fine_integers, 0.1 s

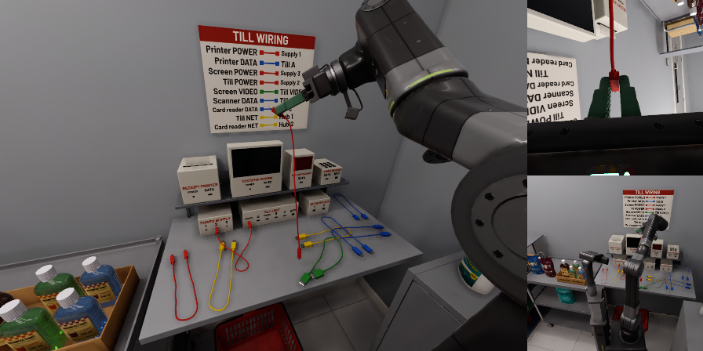R 156 471 1398, -60 64 -48, -73 -68 0, 11. Base. Head 60 24. Camera -123 81 1426, 46 79 -41, 86 -51 0
15629,47132,139814,-21964,9575,13112,1072,0,0,0,10408,4190

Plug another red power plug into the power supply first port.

15639,47137,139817,-21965,9576,13111,0,2,6,-2,10385,4203
